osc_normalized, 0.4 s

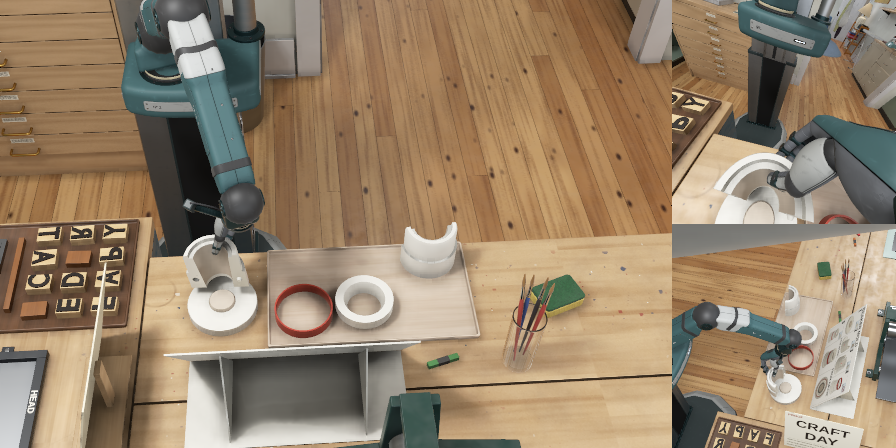R 512 116 136, 12 -39 -91, -94 26 -24, 15, tips 15 31 124, 21 60 125, 4 62 126. Camera 1578 282 1409, -66 4 -75, 6 100 0

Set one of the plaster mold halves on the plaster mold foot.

[0.025, -0.019, -0.113, 0.065, -0.088, 0.056, 0.98, 0.000, 0.000, 0.000, 0.000, 0.000, 0.000, 0.000, 0.000, 0.000]
